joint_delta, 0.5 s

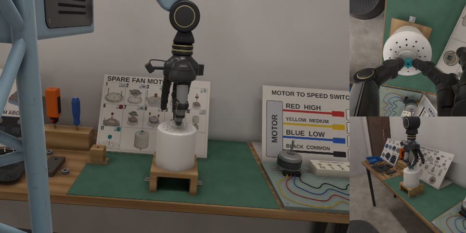R joints -12 63 -45 117 -101 -40 79, 565 -232 1008, -1 0 -100, 97 23 -1, 13, tips 0 -18 176, 30 100 173, 0 18 178, -30 100 174. Torso joints 798. Base. Camera -286 -278 1285, 95 6 -32, 9 -99 6

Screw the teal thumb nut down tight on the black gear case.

R533472546502467547032487t500504499i500500500m500494498r500500500
